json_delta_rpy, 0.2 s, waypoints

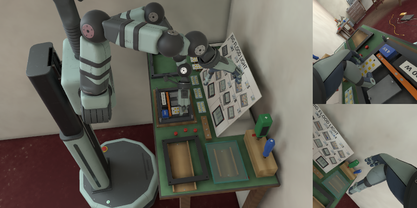R 496 -265 1223, 0 0 -100, 100 0 0, 81, tips 13 -10 103, 18 89 104, 3 90 105, -11 90 102. L 407 -43 815, -16 -1 -99, 10 99 -3, 23, tips 13 -15 90, 14 -64 92, 5 -37 53, -9 -36 48. Base. Camera 224 -844 1869, 6 64 -77, 98 -19 -8

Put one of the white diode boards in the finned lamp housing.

{"right": {"position": {"x": -0.1, "y": -0.3, "z": 0.0}, "rotation": {"roll": -0.1, "pitch": 0.0, "yaw": 0.0}}, "left": {"position": {"x": 0.3, "y": 1.2, "z": -4.6}, "rotation": {"roll": -1.7, "pitch": 0.6, "yaw": 0.0}, "grip": 0.10, "thumb": {"thumb_x": -0.1, "thumb_y": -3.8, "thumb_z": -1.1}, "index": {"index_x": 0.7, "index_y": 5.2, "index_z": -1.5}, "middle": {"middle_x": 0.0, "middle_y": 0.0, "middle_z": -0.1}, "ring": {"ring_x": 0.0, "ring_y": 0.0, "ring_z": -0.1}}, "base": {"forward": 0.0, "left": -0.1, "turn_left": 0.0}}
